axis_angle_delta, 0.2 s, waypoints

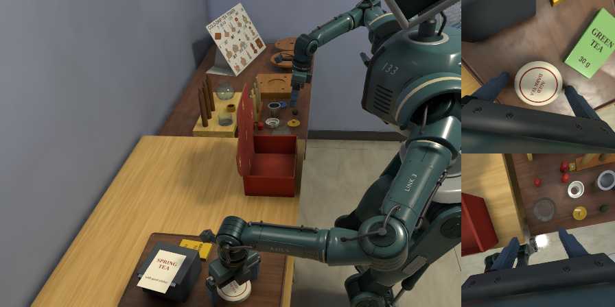R 331 -365 135, 22 -2 -97, -12 -99 0, 75. L 521 376 20, 8 -10 -99, -78 -62 0, 110. Base. Camera 404 1023 878, 11 -81 -57, -99 -6 -10

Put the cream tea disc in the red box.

right position: 0.0 0.0 0.0; rotation: 0.64 0.66 0.40 0.1
left position: 0.0 0.0 -0.3; rotation: 0.37 -0.92 0.15 0.1
base: 0.0 0.0 0.0
